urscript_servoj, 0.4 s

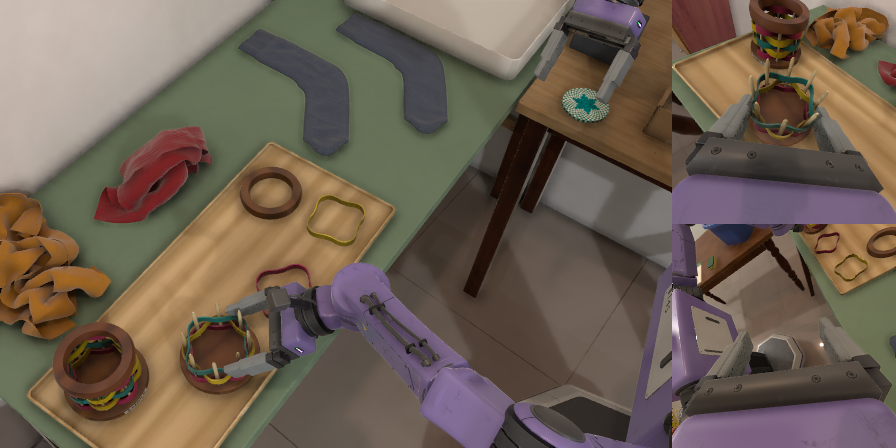R joints 145 81 75 110 115 102 -50, 384 -236 1091, 12 75 -65, 90 -36 -25, 94. L joints 128 25 37 91 43 67 87, 701 263 866, 74 40 -54, 48 -88 0, 85. Torso joints 560. Camera 419 622 1796, 21 -54 -82, -91 -41 4
servoj([2.5316, 1.4053, 1.3064, 1.9122, 2.0131, 1.7873, -0.8736]) # right
rq_move(0) # right
servoj([2.2381, 0.4321, 0.6430, 1.5882, 0.7459, 1.1713, 1.5242]) # left
rq_move(25) # left
set_torso([0.560])

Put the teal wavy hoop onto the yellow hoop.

servoj([2.2386, 0.4322, 0.6414, 1.5975, 0.7394, 1.1757, 1.5326]) # left
rq_move(0) # left
